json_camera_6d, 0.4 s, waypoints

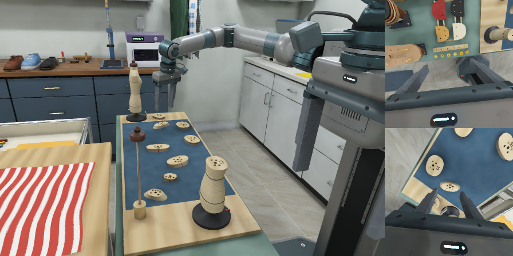R -128 -99 1203, -13 86 49, -68 28 -68, 69. L 191 83 353, -3 92 40, -27 -39 88, 128. Base. Camera 509, 3 -92 -40
{"right": {"position": [-0.128, -0.099, 1.203], "rotation": [0.720, 0.421, -0.551, -0.681, 0.276, -0.678], "gripper": 0.069}, "left": {"position": [0.191, 0.083, 0.353], "rotation": [-0.964, 0.080, -0.255, -0.266, -0.393, 0.880], "gripper": 0.128}, "base": [0.000, 0.000, 0.000]}

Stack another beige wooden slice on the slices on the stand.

{"right": {"position": [-0.172, -0.096, 1.335], "rotation": [0.766, 0.426, -0.482, -0.621, 0.295, -0.726], "gripper": 0.069}, "left": {"position": [0.190, 0.083, 0.353], "rotation": [-0.964, 0.080, -0.255, -0.266, -0.393, 0.880], "gripper": 0.128}, "base": [0.000, 0.000, 0.000]}
